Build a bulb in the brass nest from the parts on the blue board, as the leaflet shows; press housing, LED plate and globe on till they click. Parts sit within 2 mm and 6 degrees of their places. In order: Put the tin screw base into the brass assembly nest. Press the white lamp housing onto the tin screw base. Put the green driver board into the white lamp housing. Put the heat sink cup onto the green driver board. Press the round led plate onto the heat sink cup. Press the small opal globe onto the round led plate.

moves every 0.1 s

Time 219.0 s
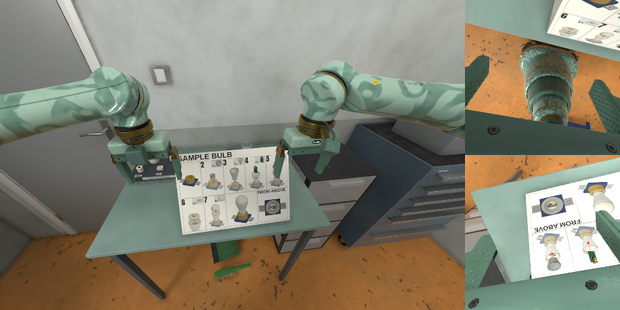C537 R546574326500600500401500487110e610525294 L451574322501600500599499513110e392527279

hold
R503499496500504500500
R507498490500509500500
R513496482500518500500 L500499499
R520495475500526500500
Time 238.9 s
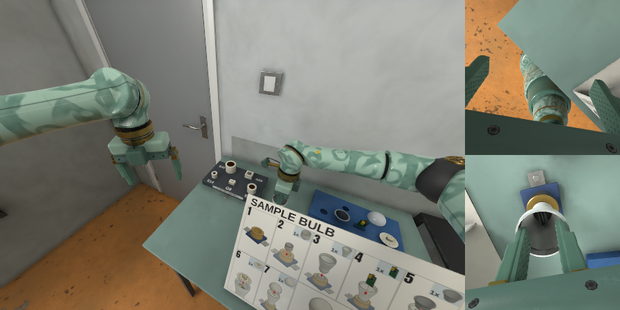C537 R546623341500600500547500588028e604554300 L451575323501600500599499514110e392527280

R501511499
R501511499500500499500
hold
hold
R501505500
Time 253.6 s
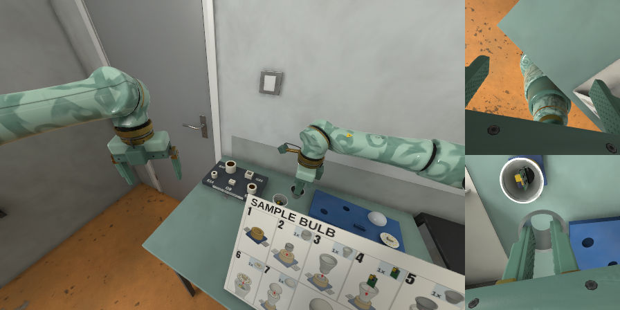C537 R555607339500600500546500589018e612546294 L451574322500600500599500514110e392527279

R468511503
R486524501
R497521500
R500511500
hold
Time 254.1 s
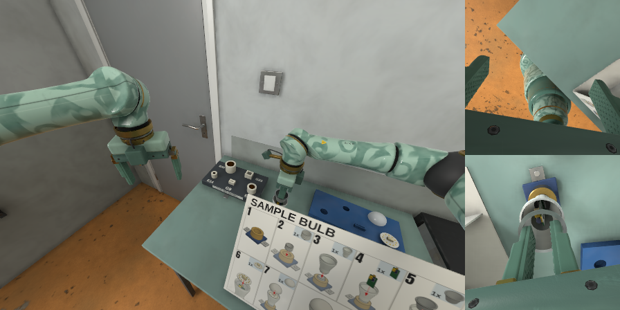C537 R546614340500600500546500589018e605550299 L451574322500600500599500513110e391527279

hold
hold
R501500499
hold
hold
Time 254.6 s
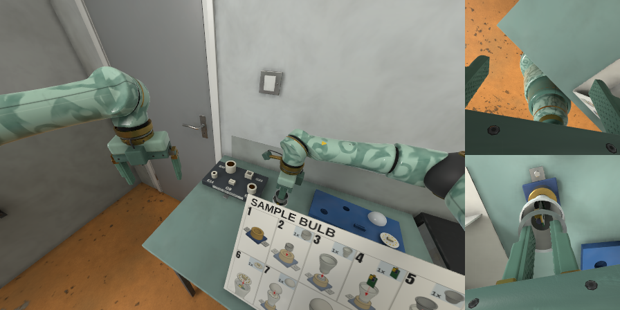C537 R546615340500600500546500589018e605550299 L451574322501600500599499514110e392527279

hold
R500502499
R500504498
R500504498
hold
R500501500
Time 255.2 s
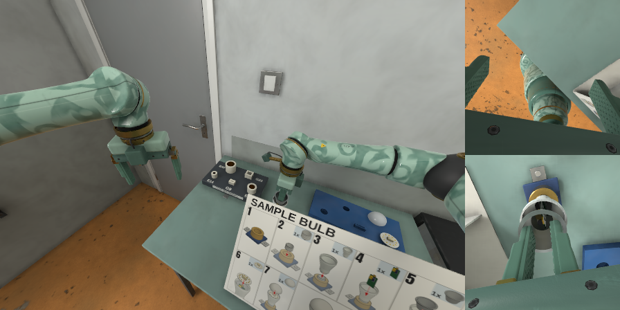C537 R546616339500600500546500589018e605551299 L451574322501600500599500514110e392527279

R500502500
R500502499
R500502499
R500503500
R500504500
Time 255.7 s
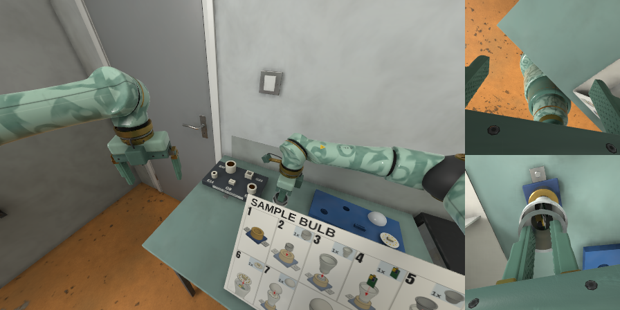C537 R546618339500600500546500589018e605552299 L451574322501600500599499514110e392527279

R500505500
R500505500
R500505500
R500505500
R500505500
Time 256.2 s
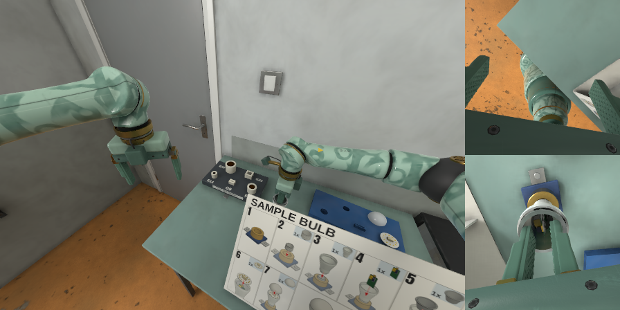C537 R546621340500600500545500589018e605553299 L451574322501600500599500514110e392527279

R500505500
R500505499
R500505499
R500504500
hold
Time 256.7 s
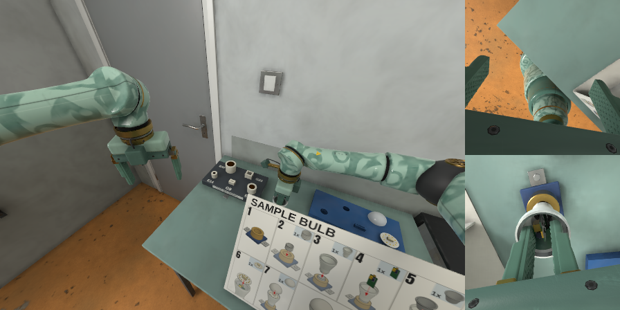C537 R546624340500600500546500589018e604555299 L451574322501600500599500514110e392527279

hold
hold
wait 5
R500500499499500500494
hold
R500499500
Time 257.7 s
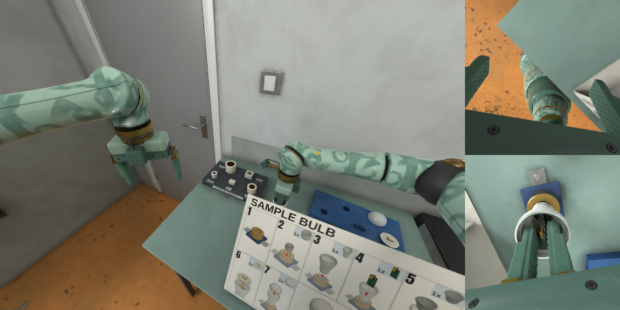C537 R546624340500600500545500589012e604555299 L451574322501600500599499514110e392527279

hold
R500495500
R500487500
R501474499
R502460499
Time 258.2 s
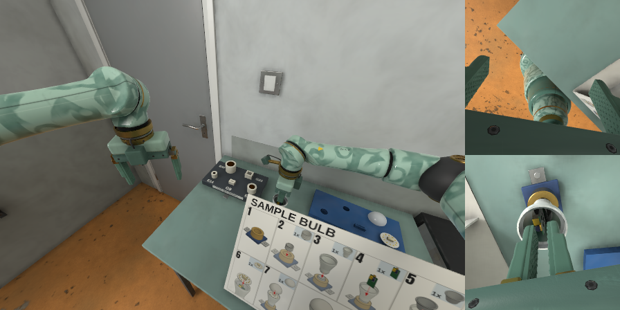C537 R547618340500600500546500589012e605552299 L451574322501600500599500514110e392527279

R513461495500501500511
R531476489
R544494486500501500500
R549507485500502500500
R549513484499502500500
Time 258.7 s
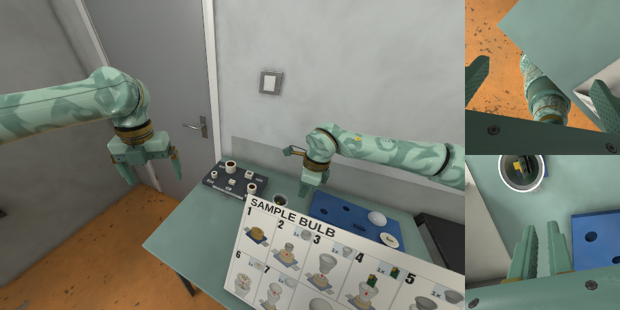C537 R561607335500600501547500588012e618546288 L451574322501600500599499514110e392527279

R548514484499502500500
R548514484500502500500
R549514485500502499500
R549514485500502499500
R548514485500502500500
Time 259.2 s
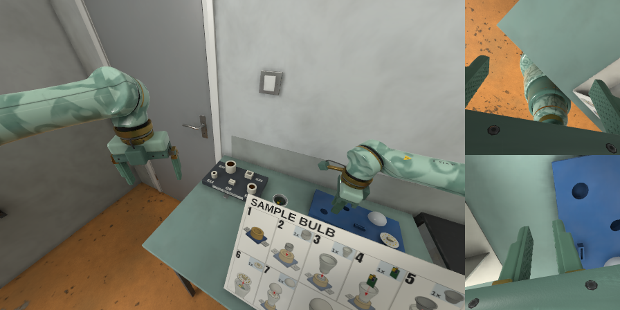C537 R591616326500600500551500586023e631546268 L451574322501600500599499514110e392527279

R548514484500502500500
R548514485500502500500
R548514485500502500500
R548514485500502499500
R548513485500502499500
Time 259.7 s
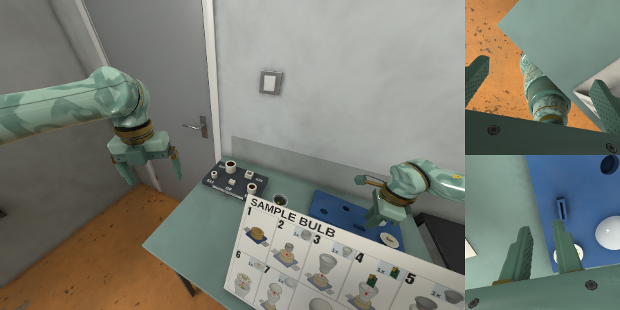C537 R618624317500600500554500584023e636544252 L451574322501600500599499514110e392527279

R547513485500502500500
R541512486
R531509490500501500500
R519505494
R507501497
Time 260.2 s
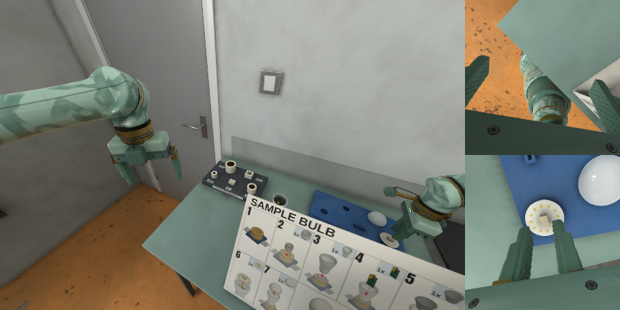C537 R637630310499600500556501583023e637543246 L451574322501600500599499514110e391527279

R501500499
hold
hold
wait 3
R499500500
hold
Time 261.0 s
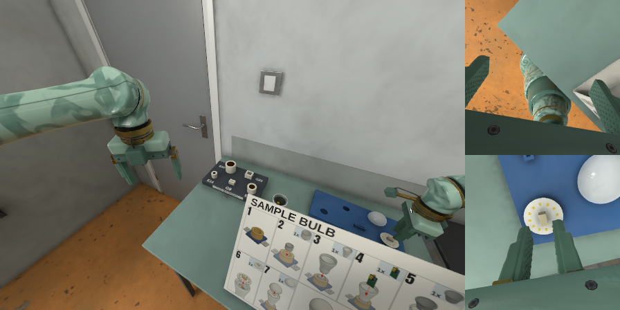C537 R637630310500600500556501583023e637543246 L451574322501600500599500513110e392527279

hold
hold
R501506500
R501514500
R500518500
R500518500501500499500
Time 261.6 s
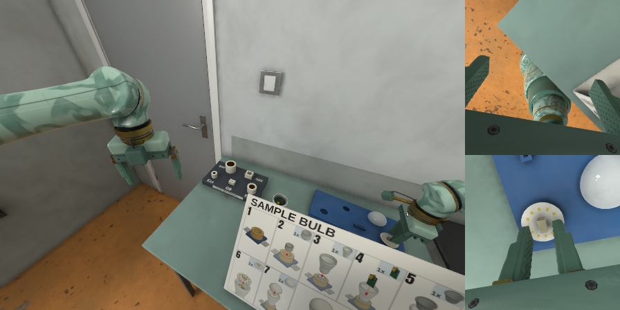C537 R637636310500600499556501583023e637544249 L451574322501600500599500513110e392527279

R500512500
R500504499
hold
hold
R500500500
R500500500500500500477
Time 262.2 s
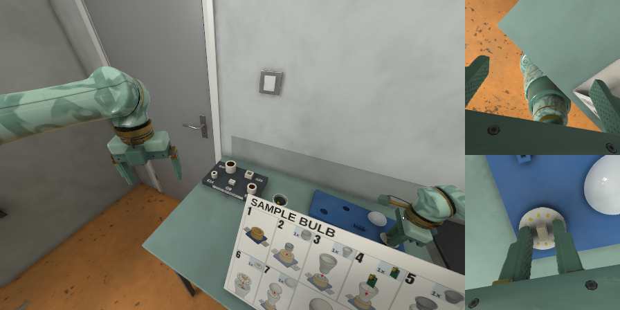C537 R637639310500600500556500583023e637545250 L451574322501600500599500514110e392527279

hold
hold
hold
R500496500
R500489500
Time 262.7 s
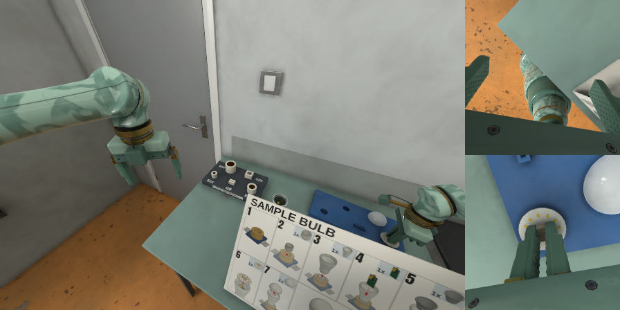C537 R637638310500600500556500583008e637544250 L451574322501600500599500514110e392527279

R492482502
R478476506500499500500
R465477510
R455483514499498500500
R450488516
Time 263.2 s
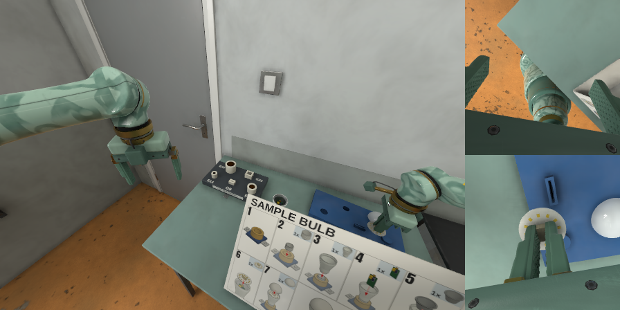C537 R621627316501600500554500584008e637544251 L451574322500600500599500514110e392527280

R450489516500498500500
R450489515500498501500
R450489514500498501500e490504531
R450489515500498500500
R450489516500498500500
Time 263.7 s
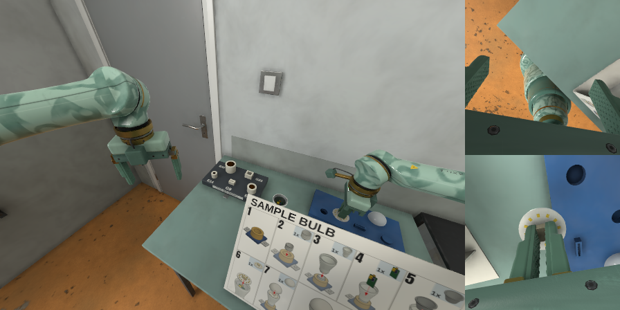C537 R593621325501600500551500586008e632547266 L451574322500600500599500514110e392527279

R449490515
R450489515500498500500
R450489515
R449489515500498501500
R450490516500498501500
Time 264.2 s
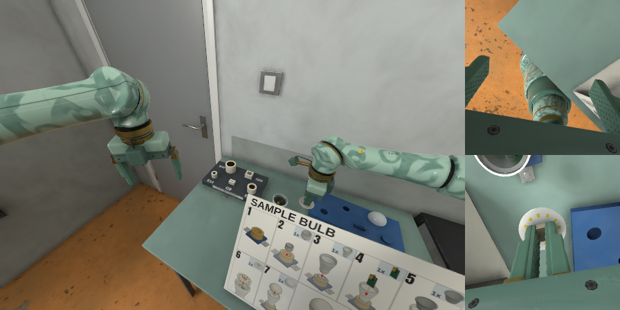C537 R565616334500600499548500588008e620549286 L451574322500600500599500514110e392527279

R450490515501498500500
R456495513501498500500
R466505510
R480510506
R492507502
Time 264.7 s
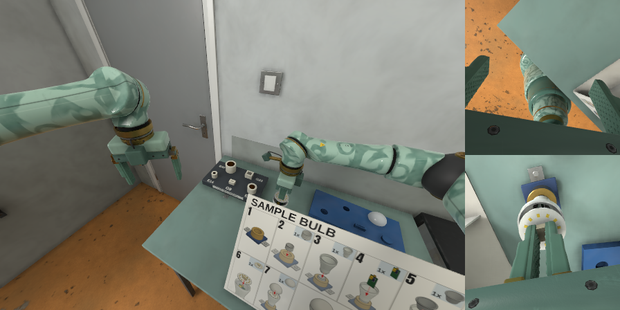C537 R547617340501600500546500589008e605551299 L451574322501600500599500514110e392527279

R499503500
hold
hold
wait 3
R501499499
hold
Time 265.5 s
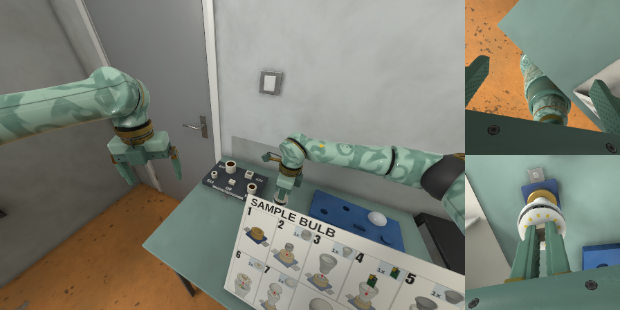C537 R547617340500600500546500589008e605551299 L451574322501600500599499514110e392527279

hold
hold
R500503499
R500507498
R500509499
R500509499
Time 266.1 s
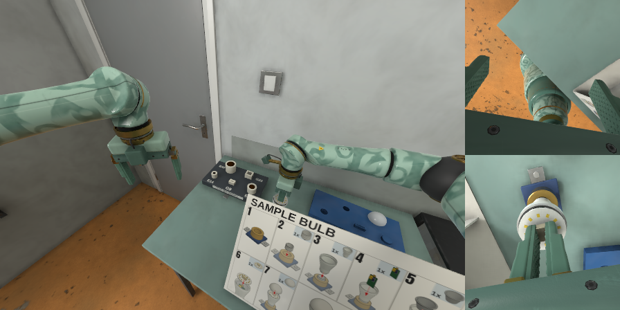C537 R547620340500600500546500589008e605553299 L451574322501600500599499514110e392527279

hold
R499502499
hold
hold
hold
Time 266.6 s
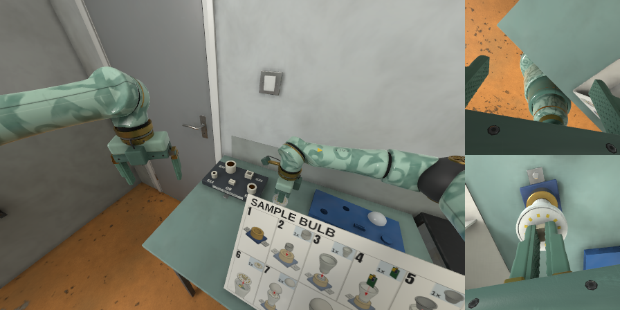C537 R547621340501600500546499589008e604553299 L451574322501600500599500514110e392527279

R500500499
R501498499
R500497500
R499497500
R499500500
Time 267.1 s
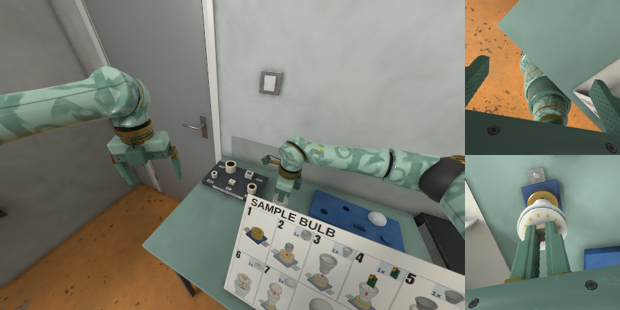C537 R546620340500600500546500589008e605553299 L451574322501600500599500514110e392527279

R500504500
R500504499
R501499499
hold
hold
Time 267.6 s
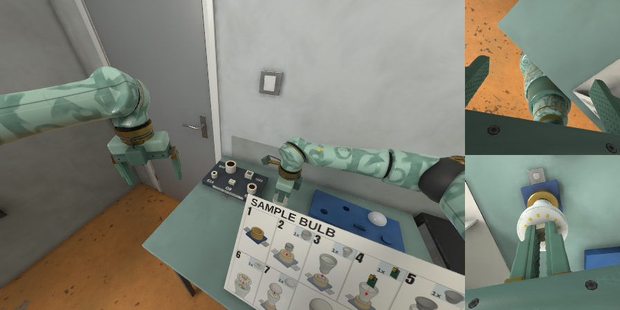C537 R546620340500600500546500589008e604553299 L451574322501600500599500514110e392527279

hold
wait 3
R500498500
R500497499
R500497499
hold
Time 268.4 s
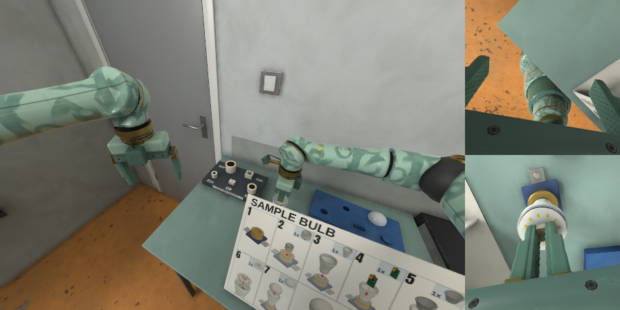C537 R546620340500600500546500589008e605553299 L451574322501600500599499514110e392527279

R499502499
R499504499
R500505500
R500499499
R501499500
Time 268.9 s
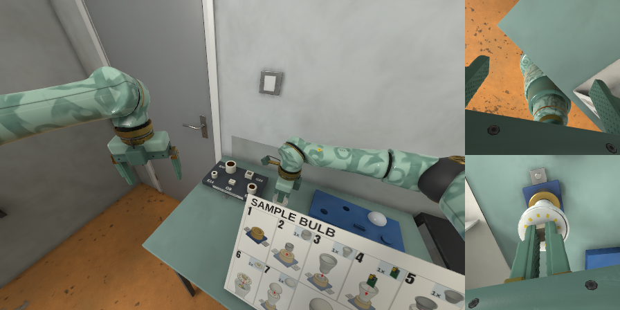C537 R546620340500600500546500589008e604553299 L451574322501600500599499514110e392527279

hold
hold
hold
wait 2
R500499499
R500497499
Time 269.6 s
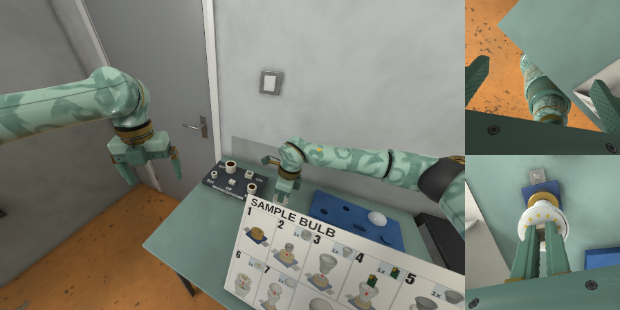C537 R546620340500600500546500589008e604553299 L451574322501600500599499514110e392527279

R500497500
R501498501
R501500501
R500503500
R500505499
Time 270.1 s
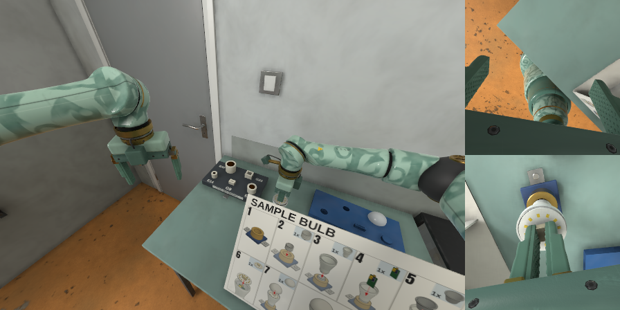C537 R546620340500600500546500589008e604553299 L451574322501600500599500514110e392527279

R500503499
R500499499
hold
hold
hold
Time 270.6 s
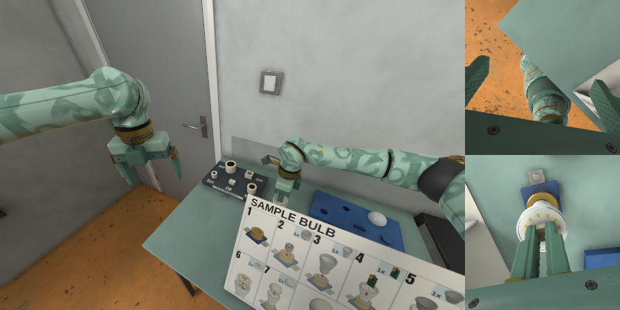C537 R546620340500600500546500589008e604553299 L451574322501600500599499514110e392527279

hold
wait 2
R501498499
R501497499
R500497498
R500499498
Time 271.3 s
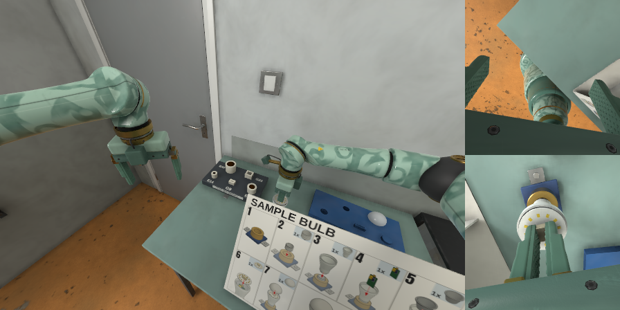C537 R546620340500600500546500589008e605553299 L451574322501600500599500514110e392527279

R500502499
R500505499
R500504499
R500499500
hold
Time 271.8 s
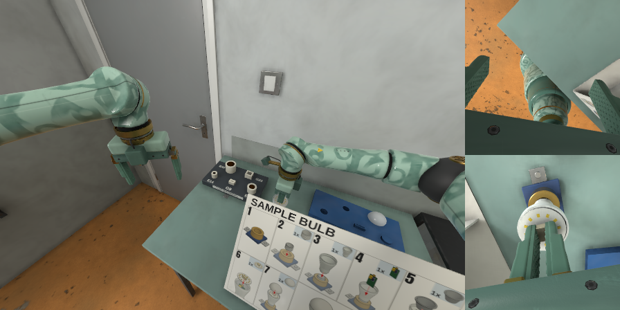C537 R546621339500600500546500589008e605553299 L451574322501600500599499514110e392527280

hold
hold
hold
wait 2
R501499499
R501498499
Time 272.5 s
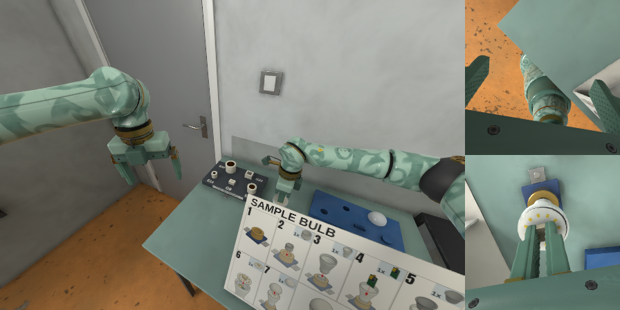C537 R547620339500600500546500589008e605553299 L451574322501600500599499514110e392527279

R500497500
R500497502
R500500501
R500504500
R500505499
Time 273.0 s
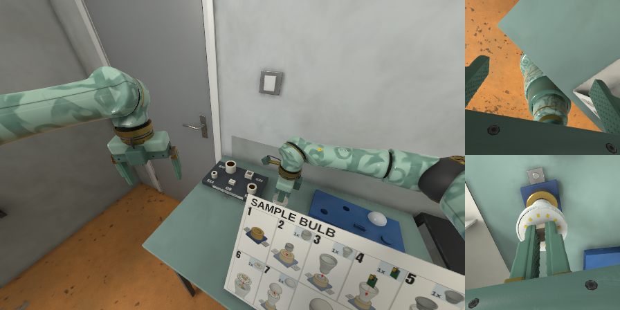C537 R547621340500600500546499589008e605553299 L451574322501600500599499514110e392527279

R500499499
R500499499
hold
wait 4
R500499499
R501498499
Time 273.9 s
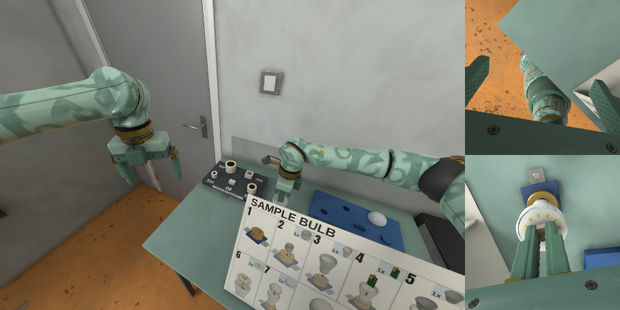C537 R547620340500600500546500589008e605553299 L451574322501600500599499514110e392527279

R500497499
R498497499
R498499499
R499503499
R500505499
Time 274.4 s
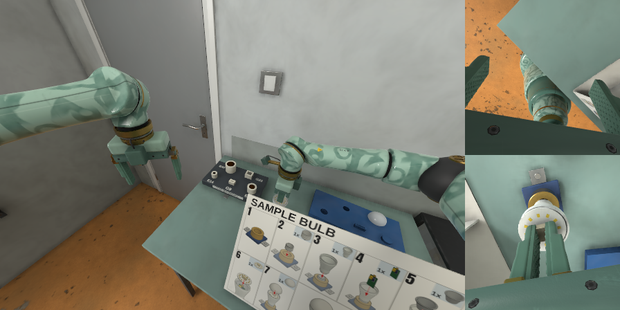C537 R546621340500600500546500589008e604553299 L451574322501600500599499514110e392527279

R500503499
R500499500
R501499500
hold
hold
R500500499
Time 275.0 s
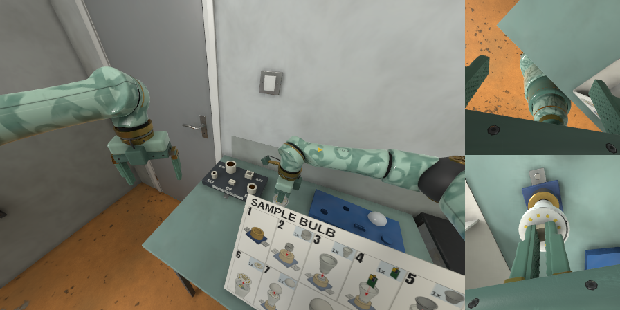C537 R546620340500600500546500589008e604553299 L451574322501600500599499514110e392527279

hold
hold
R501499499
R501498500
R501498500
R501498500
